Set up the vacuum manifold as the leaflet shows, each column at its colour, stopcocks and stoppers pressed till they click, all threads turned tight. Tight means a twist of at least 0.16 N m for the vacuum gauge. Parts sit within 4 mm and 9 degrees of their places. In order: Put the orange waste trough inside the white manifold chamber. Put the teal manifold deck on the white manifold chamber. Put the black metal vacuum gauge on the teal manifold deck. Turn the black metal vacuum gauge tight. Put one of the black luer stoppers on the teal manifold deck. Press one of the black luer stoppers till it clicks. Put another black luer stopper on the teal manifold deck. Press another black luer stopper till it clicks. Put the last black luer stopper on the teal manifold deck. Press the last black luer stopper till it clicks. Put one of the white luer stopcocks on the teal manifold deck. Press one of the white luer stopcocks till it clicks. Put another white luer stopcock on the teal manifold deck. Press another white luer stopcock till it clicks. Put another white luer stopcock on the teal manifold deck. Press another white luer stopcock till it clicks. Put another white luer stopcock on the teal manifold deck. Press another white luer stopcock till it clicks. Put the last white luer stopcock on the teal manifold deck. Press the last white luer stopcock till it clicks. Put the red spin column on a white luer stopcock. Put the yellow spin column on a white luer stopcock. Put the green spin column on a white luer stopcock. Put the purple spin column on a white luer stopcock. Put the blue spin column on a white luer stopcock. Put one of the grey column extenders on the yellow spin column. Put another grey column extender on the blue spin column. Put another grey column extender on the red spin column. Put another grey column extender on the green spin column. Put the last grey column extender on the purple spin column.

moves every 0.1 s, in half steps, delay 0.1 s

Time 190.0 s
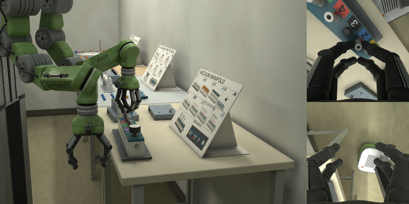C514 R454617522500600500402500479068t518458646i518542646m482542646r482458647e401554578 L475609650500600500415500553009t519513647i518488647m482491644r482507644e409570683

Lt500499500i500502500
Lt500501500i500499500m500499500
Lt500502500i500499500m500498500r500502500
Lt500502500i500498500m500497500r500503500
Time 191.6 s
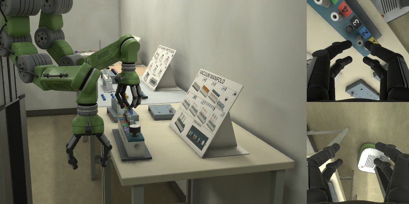C514 R454617522500600500402500479068t518458646i518542646m482542646r482458647e401554578 L476604650500600500415500553023t519520647i518481647m482481646r482519646e410567683

L515502491
L506506499
L499510503
L497512502
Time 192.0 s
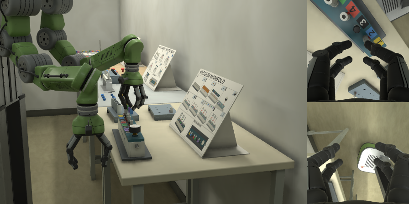C514 R454617522500600500402500479068t518458646i518542646m482542646r482458647e401554578 L479605648499600500415500553023t519520647i518481647m482481646r482519646e414567681

L497516502
L498522504
L498528504
L498532504
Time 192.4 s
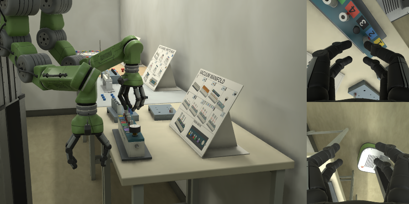C514 R454616523500600500402500479068t518458646i518542646m482542646r482458647e401554578 L479606648500600499415500553022t518518645i518481647m482481646r482519646e414568681

L498534504t500502503
L498536504
Lt500503504
Lt501504505e477498509
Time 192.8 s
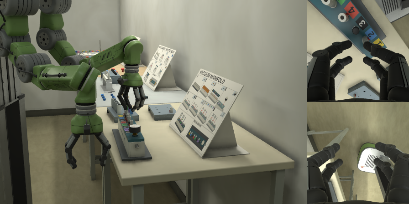C514 R453616523500600500402500479068t518458646i518542646m482542646r482458647e401554578 L478606648499600498415500553021t518517644i518481647m482481646r482519646e414568681

Re500502500 Le479498508
Lt501505505
Lt501505505
Lt501506505
